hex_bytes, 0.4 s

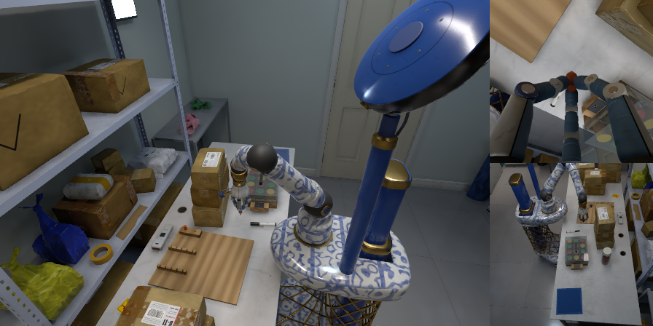R -52 894 943, -2 100 0, 9 0 100, 7, tips 0 -11 146, 10 6 146, -9 6 146. Base. Camera 1041, -2 56 83, 100 3 0

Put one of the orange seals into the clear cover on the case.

54BBF982280C7F0838FFF800800800800800800800800800800800800
